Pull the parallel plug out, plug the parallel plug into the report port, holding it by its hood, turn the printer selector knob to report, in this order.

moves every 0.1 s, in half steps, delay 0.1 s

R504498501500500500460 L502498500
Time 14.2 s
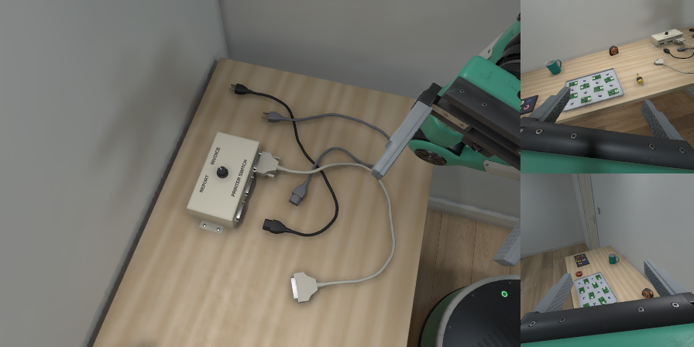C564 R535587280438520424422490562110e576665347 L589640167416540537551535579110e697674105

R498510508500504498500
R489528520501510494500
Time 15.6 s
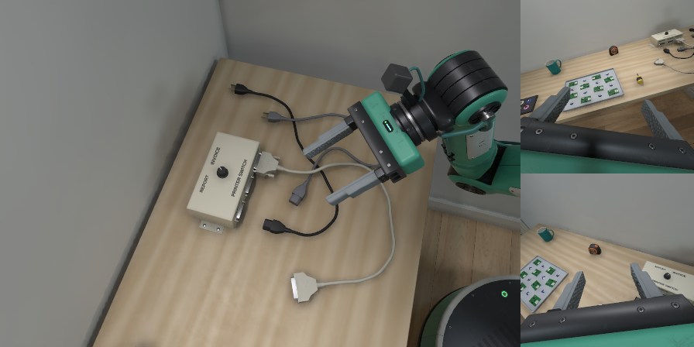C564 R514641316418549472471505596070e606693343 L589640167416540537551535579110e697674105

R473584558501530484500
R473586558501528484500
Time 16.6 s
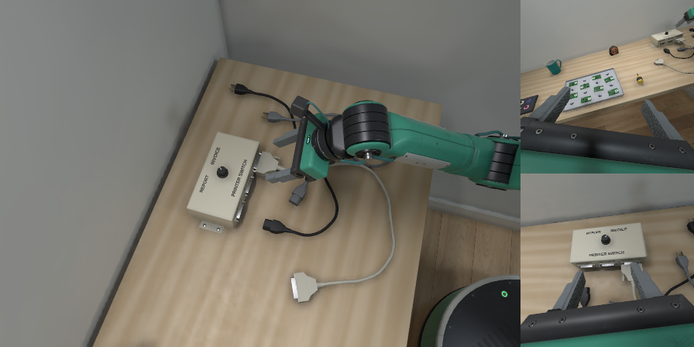C564 R499687346433573516524501597070e615693349 L590640167416540537551535579110e697674105

R494524519501510496500e500476529
L502500498
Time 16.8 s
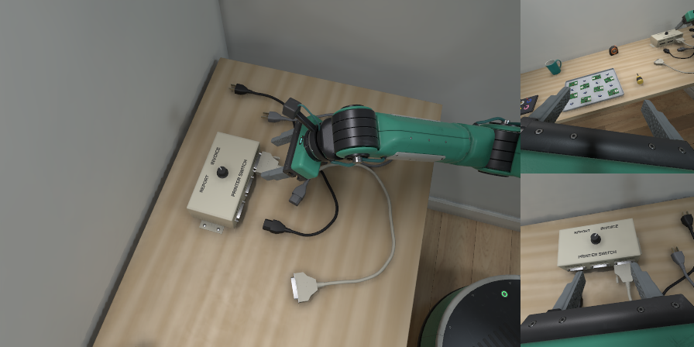C564 R497691349436574519528500596070e615691353 L590640167416540537551535579110e697674105

hold
hold
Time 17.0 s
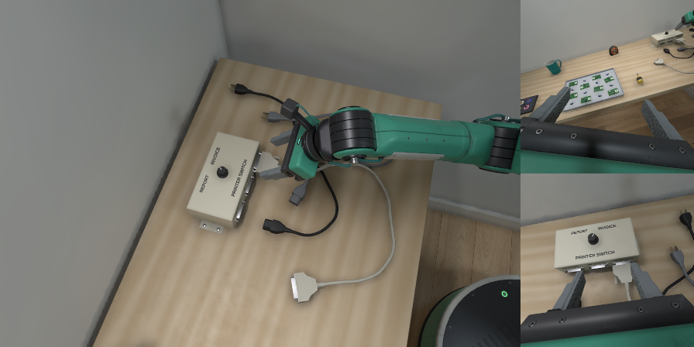C564 R497691349436574519528500596070e615690353 L589640167416540537551535579110e697674105

hold
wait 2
R504494499
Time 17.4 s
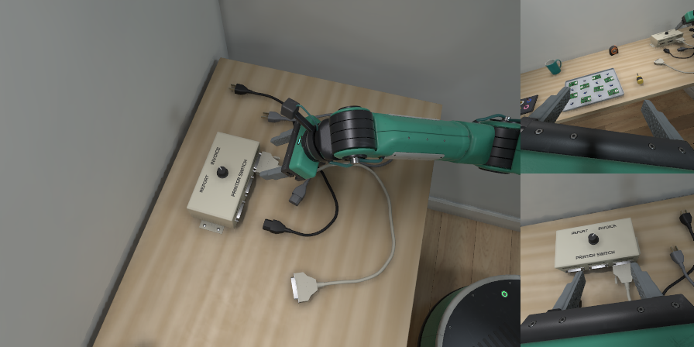C564 R497691349436574519528500596070e615690353 L589640167416540537551535579110e697674105

hold
hold
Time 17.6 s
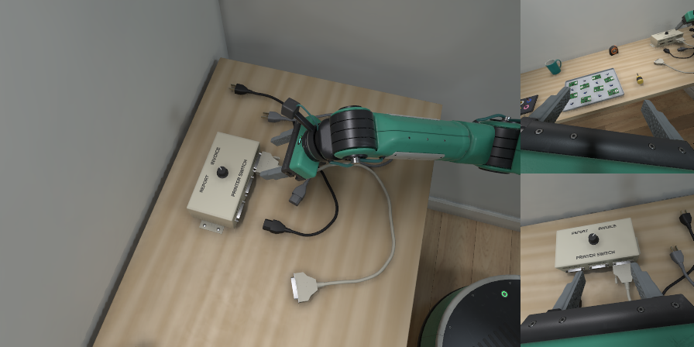C564 R498690349436574519528500596070e615690353 L589640167416540537551535579110e697674105

R504500501
R504518509500500498500
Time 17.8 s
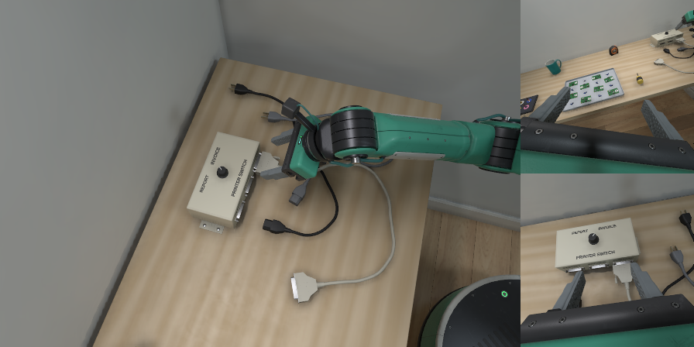C564 R498691349436574519528500596070e615690353 L589640167416540537551535579110e697674105

R504540517498500498500
R505562524498502498500
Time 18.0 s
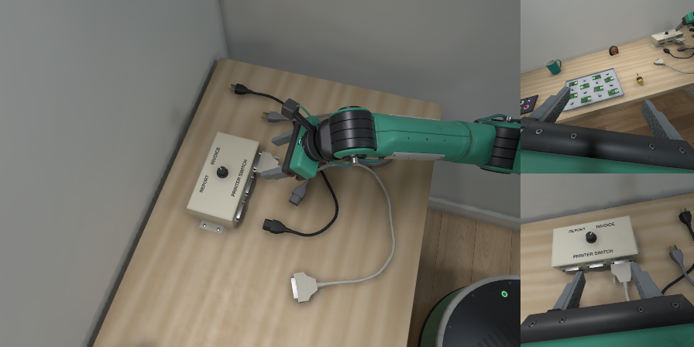C564 R498695351436575519528500596070e617691353 L589640167416540537551535579110e697674105

R506574528498502498500
R503570525498502498500
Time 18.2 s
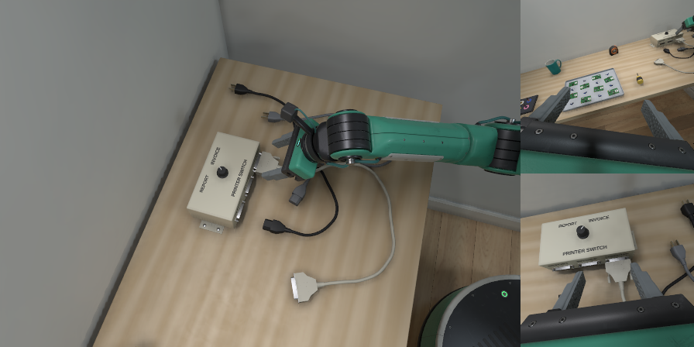C564 R498704354437576519529500596070e620693352 L589640167416540537551535579110e697674105

R498556520500502498500
R495544515
